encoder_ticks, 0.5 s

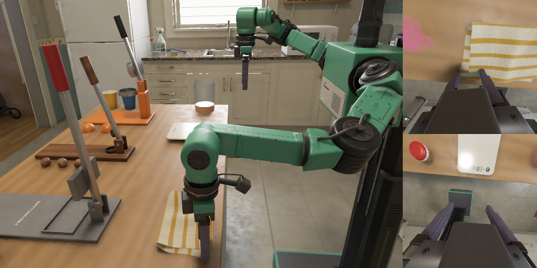R joints 114 50 -85 119 115 -102 73, 399 -132 220, 0 0 -100, 0 -100 0, 80. L joints 56 56 -45 66 68 -96 14, 499 464 15, 0 -2 -100, 20 -98 2, 47. Torso joints 778. Camera 445 932 485, 10 -91 -41, -99 -10 -2
3347,2613,1081,3400,3362,883,2876,80,2682,2685,1533,2802,2822,960,2203,47,778

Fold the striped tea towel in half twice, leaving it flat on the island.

3347,2612,1081,3399,3362,883,2876,80,2682,2684,1532,2801,2821,959,2203,44,777
